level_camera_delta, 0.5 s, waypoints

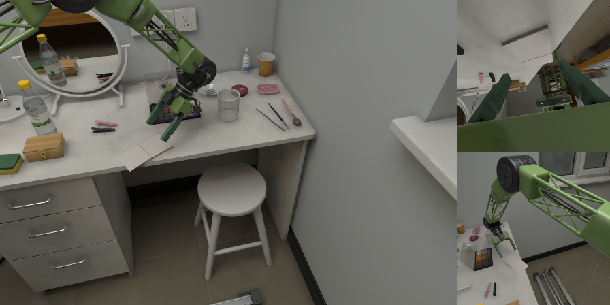R -234 705 861, -58 70 -42, 58 0 -81, 95. Base. Camera 772, 0 68 73, 100 0 0

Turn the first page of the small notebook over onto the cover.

R500551503499501501500 B500500500
